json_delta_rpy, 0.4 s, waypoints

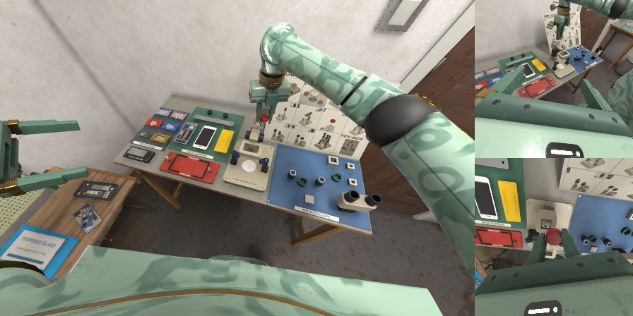R 579 -39 964, -1 1 -100, 18 -98 -1, 30. L 301 331 1097, 60 -70 -38, -78 -62 -10, 110. Base. Camera 150 8 1330, 56 6 -82, 11 -99 0

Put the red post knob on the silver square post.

{"right": {"position": {"x": 9.1, "y": 15.5, "z": -5.9}, "rotation": {"roll": -0.1, "pitch": -0.6, "yaw": 9.2}, "grip": 0.01}, "left": {"position": {"x": -0.2, "y": 0.1, "z": 0.0}}, "base": {"forward": 0.1, "left": 0.0, "turn_left": 0.0}}
